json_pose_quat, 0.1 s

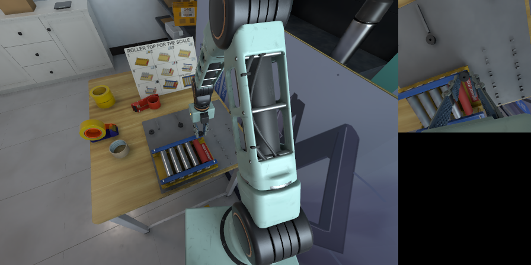R 474 96 85, 1 1 -100, 25 -97 -1, 27. Camera -6 132 734, 59 -3 -80, -6 -100 0
{"arm": {"position": [0.474, 0.096, 0.085], "rotation": [0.004, -0.992, -0.128, -0.006], "gripper": 0.027}}

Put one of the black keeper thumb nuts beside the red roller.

{"arm": {"position": [0.473, 0.093, 0.084], "rotation": [-0.001, -0.992, 0.129, -0.002], "gripper": 0.023}}
